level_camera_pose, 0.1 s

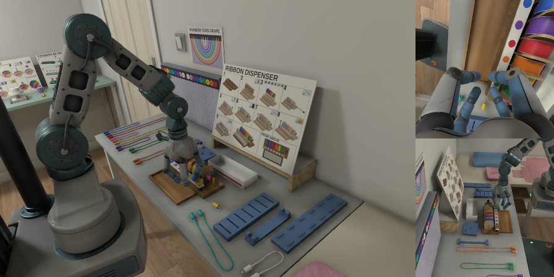R -127 539 757, 1 100 0, 99 -1 11, 33, tips 0 -25 157, 25 0 157, 0 27 158, -25 0 157. Base. Camera 605, -4 46 89, 100 9 0
R468635439501600500599499511033t500500500i500500500m500500500r500500500 B500500500

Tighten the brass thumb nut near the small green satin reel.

R472631437506600503594493535033t500501500m500499499
